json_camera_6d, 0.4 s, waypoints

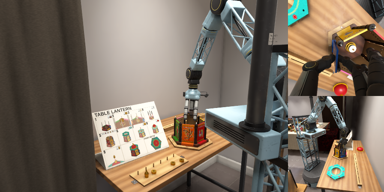R 328 126 1384, -1 99 14, -34 12 -93, 0, tips 0 -13 176, 30 99 175, 0 9 178, -30 95 176. Base. Camera 1377, -2 -98 -21
{"arm": {"position": [0.328, 0.126, 1.384], "rotation": [0.941, 0.059, -0.332, -0.337, 0.124, -0.933], "gripper": 0.000, "thumb": [0.000, -0.013, 0.176], "index": [0.030, 0.099, 0.175], "middle": [0.000, 0.009, 0.178], "ring": [-0.030, 0.095, 0.176]}, "base": [0.000, 0.000, 0.000]}

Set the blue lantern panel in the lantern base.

{"arm": {"position": [0.324, 0.135, 1.378], "rotation": [0.941, 0.059, -0.333, -0.337, 0.105, -0.936], "gripper": 0.000, "thumb": [0.000, -0.003, 0.172], "index": [0.030, 0.099, 0.175], "middle": [0.000, -0.006, 0.170], "ring": [-0.030, 0.096, 0.176]}, "base": [0.000, 0.000, 0.000]}
